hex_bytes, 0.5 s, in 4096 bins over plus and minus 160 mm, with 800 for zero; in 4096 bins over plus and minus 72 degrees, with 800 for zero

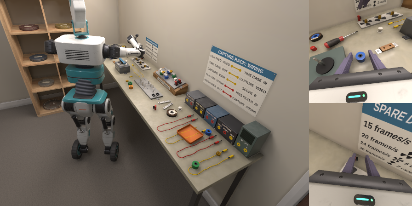R -88 724 2037, 46 70 54, 76 0 -65, 38. L -443 795 2010, 81 56 18, 22 0 -98, 64. Base. Camera 818, 4 57 82, 100 -7 0

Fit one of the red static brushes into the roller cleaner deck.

800800800800800800B3C8018007FE800800800FF1800800800
